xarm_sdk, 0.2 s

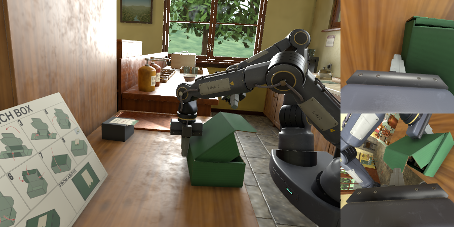R 368 -90 210, 19 88 -44, 46 -47 -75, 0. L 556 -1 45, 0 1 -100, -100 0 0, 0. Base. Camera 641 852 419, -3 -97 -26, -100 2 5
right.set_servo_cartesian([368.0, -90.2, 209.6, -120.4, -29.7, 4.1])
right.set_gripper_position(0)
left.set_servo_cartesian([556.1, -0.6, 45.1, 179.8, 0.3, -89.9])
left.set_gripper_position(0)
base.move(0.0, 0.0, 0.0)

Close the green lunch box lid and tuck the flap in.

right.set_servo_cartesian([368.4, -64.3, 213.8, -126.9, -33.1, 5.9])
right.set_gripper_position(2)
left.set_servo_cartesian([555.4, -0.9, 44.5, 180.0, -0.1, -89.9])
left.set_gripper_position(1)
base.move(0.0, 0.1, 0.0)
